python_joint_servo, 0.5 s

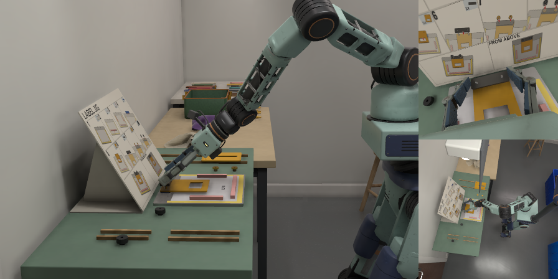R joints -46 63 -47 114 -21 -36 -120, 669 55 49, 76 -1 -65, 0 -100 1, 99. Torso joints 418. Base. Camera 424 1607 514, 8 -97 -23, -100 -7 -2
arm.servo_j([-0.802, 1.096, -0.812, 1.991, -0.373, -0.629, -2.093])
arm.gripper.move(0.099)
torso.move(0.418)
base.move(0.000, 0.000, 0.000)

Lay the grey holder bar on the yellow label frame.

arm.servo_j([-0.800, 1.133, -0.805, 1.978, -0.347, -0.643, -2.094])
arm.gripper.move(0.089)
